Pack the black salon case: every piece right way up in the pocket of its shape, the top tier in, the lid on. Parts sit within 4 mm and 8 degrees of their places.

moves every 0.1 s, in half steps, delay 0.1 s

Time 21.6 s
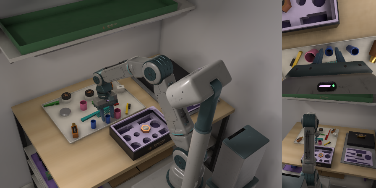C538 R473771543512598482417500444027e527668508

hold
R500496500
R503478498
R513456495
R539434484500498500500
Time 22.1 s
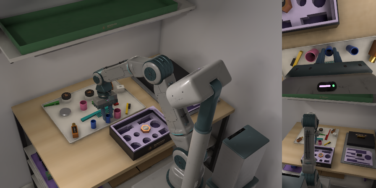C538 R473770543512598482417500444026e527667508

R564426475
R582426467
R589438463499498498500
R596468459499496498500
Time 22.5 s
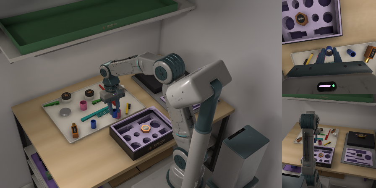C538 R484756539511598483418500443026e538659498

R604498456499496498500
R609518456499496498500
R609524456
R609526456500496500500
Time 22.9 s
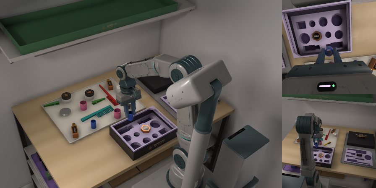C538 R504753530512598483419500441026e552653486

R604526456500496500500
R593530461
R578534467499498498500
R553536479
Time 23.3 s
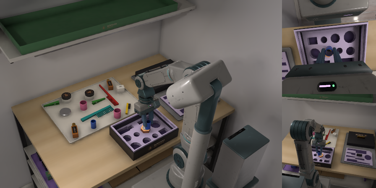C538 R525759522512598483421499439026e562651474

R528532489
R510522497
hold
hold
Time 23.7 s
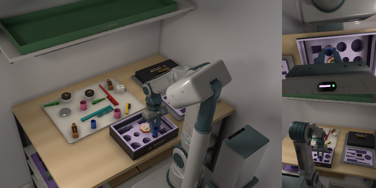C538 R532765519513598483421500439026e563651473

hold
R500500500
R500504500503500501500
R500506500
R500510500
